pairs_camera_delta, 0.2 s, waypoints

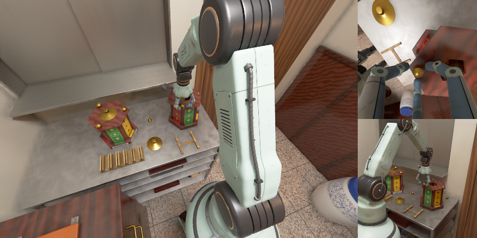R 20 -74 761, 0 62 78, 57 -64 51, 40, tips 0 -28 146, 24 14 147, -24 14 146. Base. Head -34 51. Camera 756, 0 -62 -78

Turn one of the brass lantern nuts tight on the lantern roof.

position x=+0 y=+0 z=+0 rotation rx=-0.3 ry=-18.3 rz=-23.0 grip=-1 thumb thumb_x=+0 thumb_y=+0 thumb_z=+0 index index_x=+0 index_y=+0 index_z=+0 middle middle_x=+0 middle_y=+0 middle_z=+0 | base forward=+0 left=+0 turn_left=+0.0 | head pan=+0.1 tilt=+0.0
